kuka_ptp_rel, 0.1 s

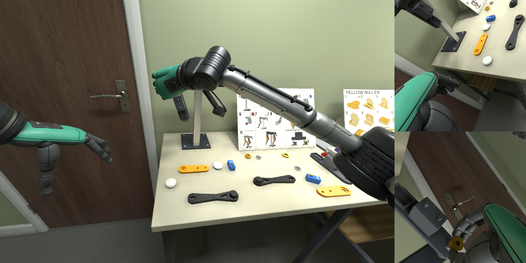R joints 105 33 -68 97 49 -51 -73, 698 -12 315, 100 -2 1, 3 87 -50, 17, tips 15 29 124, 23 61 126, 6 60 125, -10 43 56, -22 42 51. L joints 123 75 -91 122 99 -65 7, 487 196 158, 0 0 -100, -75 67 0, 96, tips 15 12 123, 21 -106 124, 4 -106 125, -13 -107 122, -28 -104 102. Torso joints 143. Base. Camera 213 -15 405, 86 -16 -48, -16 -99 4

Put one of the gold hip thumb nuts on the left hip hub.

R: PTP_REL {A1 0.16, A2 -0.34, A3 -0.02, A4 -0.28, A5 -0.24, A6 -0.54, A7 0.47}
R: GRIP(2.7)
